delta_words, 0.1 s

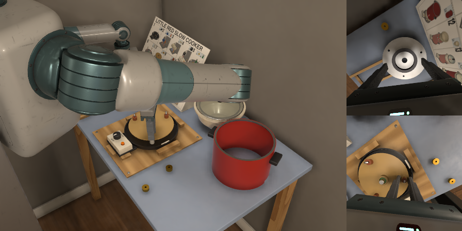R -100 892 964, 0 100 0, -9 0 -100, 29. L -235 895 1322, 0 100 0, 96 0 28, 120. Base. Camera 961, -1 64 77, 100 2 0

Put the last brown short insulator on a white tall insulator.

R up 14 close 1 L right 1 down 24 away 1 tipaway 0 B500500500
